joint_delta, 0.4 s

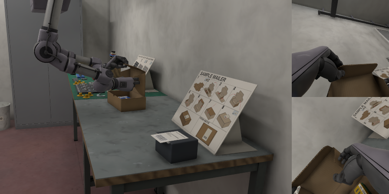R joints -21 -3 92 134 -20 -52, 420 -76 176, 63 77 -9, 77 -63 0, 42, tips 15 19 125, 23 78 125, 5 75 125, -11 40 66, -27 38 59. L joints -7 10 82 140 -58 -109, 448 92 247, 57 -79 -22, -34 1 -94, 0, tips 15 -39 124, 21 -55 125, 5 -54 125, -12 -43 56, -28 -40 50. Torso joints 678. Base. Camera -159 -1442 420, 43 87 -23, 90 -44 3

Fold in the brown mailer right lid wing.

R497532501538499494504t500498500i500500500m500502500r500500499l500500500 L503540485540486498512t500508500i501493500m500491500r500501503l500501503 B500500500
